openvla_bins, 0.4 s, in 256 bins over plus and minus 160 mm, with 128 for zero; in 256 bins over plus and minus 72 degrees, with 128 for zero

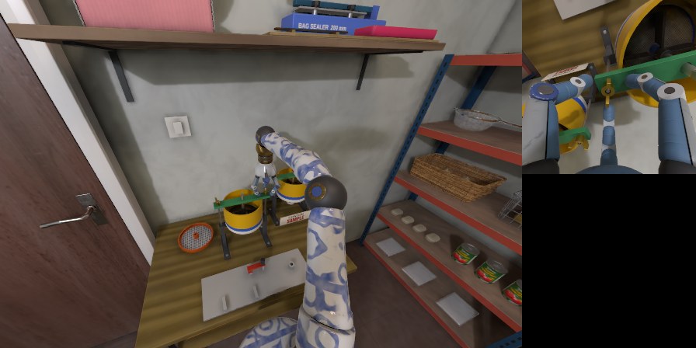R 19 73 781, 1 85 53, -89 -24 39, 50, tips 0 -33 147, 29 16 147, -29 16 147. Base. Camera 1621, 0 -85 -53

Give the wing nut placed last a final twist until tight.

119 100 106 128 121 124 90 128 128 128 128 128 128 128 128 128 128 128 128
